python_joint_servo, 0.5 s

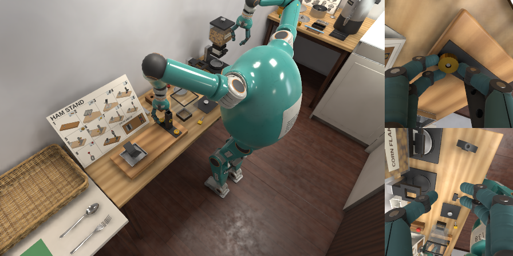R joints 88 92 -44 140 115 -93 -122, 294 -235 306, 11 6 -99, -96 -27 -12, 33, tips 0 -25 145, 12 25 147, -12 24 147. L joints -54 143 32 118 -81 47 -91, 317 364 57, -11 14 -98, -80 -60 1, 20, tips 0 21 144, 12 -23 146, -12 -11 145. Torso joints 469. Base. Camera -353 883 1059, 40 -47 -79, -73 -69 4
right.servo_j([1.542, 1.609, -0.760, 2.447, 2.015, -1.615, -2.135])
right.gripper.move(0.033)
right.move_thumb(0.000, -0.025, 0.145)
right.move_index(0.012, 0.025, 0.147)
right.move_middle(-0.012, 0.024, 0.147)
left.servo_j([-0.938, 2.491, 0.550, 2.067, -1.418, 0.812, -1.595])
left.gripper.move(0.020)
left.move_thumb(0.000, 0.021, 0.144)
left.move_index(0.012, -0.023, 0.146)
left.move_middle(-0.012, -0.011, 0.145)
torso.move(0.469)
base.move(0.000, 0.000, 0.000)

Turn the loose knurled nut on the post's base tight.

right.servo_j([1.689, 1.303, -0.941, 2.503, 1.746, -1.509, -0.870])
right.gripper.move(0.031)
right.move_thumb(0.000, -0.024, 0.145)
right.move_index(0.012, 0.024, 0.147)
right.move_middle(-0.012, 0.024, 0.146)
left.servo_j([-0.781, 2.392, 0.559, 2.113, -1.343, 0.936, -1.654])
left.gripper.move(0.046)
left.move_thumb(0.000, 0.031, 0.146)
left.move_index(0.012, -0.029, 0.146)
left.move_middle(-0.012, -0.032, 0.147)
